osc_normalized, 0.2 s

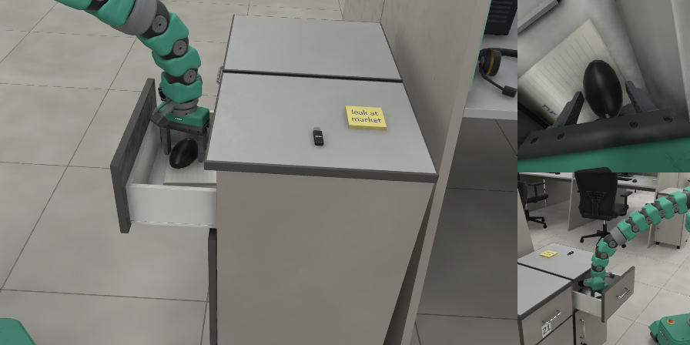R 703 41 530, -1 0 -100, -50 86 0, 76. Camera 116 -801 1263, 56 56 -61, 73 -68 4

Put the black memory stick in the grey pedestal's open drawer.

[-0.001, -0.001, 0.123, 0.000, 0.000, 0.000, -0.38]
